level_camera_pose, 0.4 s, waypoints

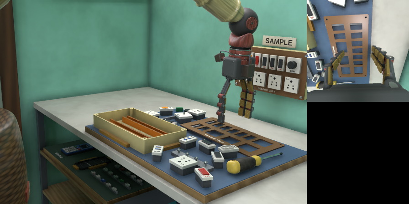R 250 302 1033, -2 100 3, 80 0 60, 95. Camera 380, 1 25 97, 100 -2 0
R562575508498600503580500560095

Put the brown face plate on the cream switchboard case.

R562585509498600504581500559095
